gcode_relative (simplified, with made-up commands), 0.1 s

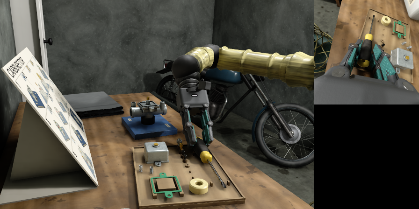R 577 -21 867, -6 72 -69, 100 9 1, 32. Camera 746 655 1164, -8 -96 -28, -100 8 1

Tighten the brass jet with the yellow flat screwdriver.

G91 G1 X0.0 Y0.0 Z0.0 A0.0 B0.0 C0.0 S0.0
